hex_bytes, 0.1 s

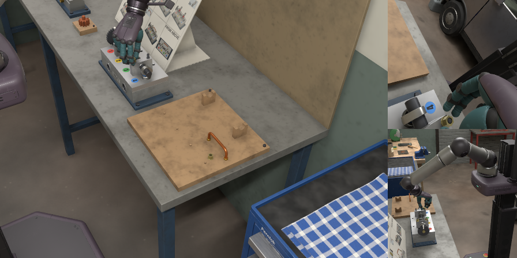R -165 851 1219, 0 100 0, -41 0 -91, 21, tips 15 28 124, 24 64 126, 6 64 125, -10 41 62, -22 39 56. Base. Camera 971, 2 69 73, 100 -3 0

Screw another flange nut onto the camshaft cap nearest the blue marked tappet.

8008008007FE8005E3C9F8008008008008008008008008008008008007F9802811800800800
